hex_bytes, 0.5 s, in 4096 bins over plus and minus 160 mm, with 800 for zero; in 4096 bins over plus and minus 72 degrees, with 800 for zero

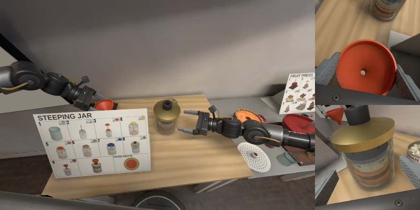R 136 466 352, -88 26 40, 41 1 91, 110. L -274 410 396, 68 73 10, 15 -1 -99, 91. Base. Head 5 45. Camera 578, 0 71 70, 100 0 0

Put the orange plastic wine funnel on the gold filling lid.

800800800800800800005D728E69C68538027B53B2800800800800800
